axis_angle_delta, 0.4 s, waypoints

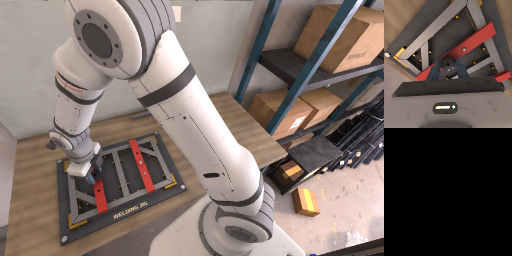R 470 224 58, 0 0 -100, 70 -71 0, 38. Base. Camera 57 222 671, 46 -51 -73, -65 -76 12

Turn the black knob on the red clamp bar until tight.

position: 0.0 -0.1 0.0; rotation: -0.01 0.00 -1.00 51.3; gripper: 0.0
base: 0.0 0.0 0.0
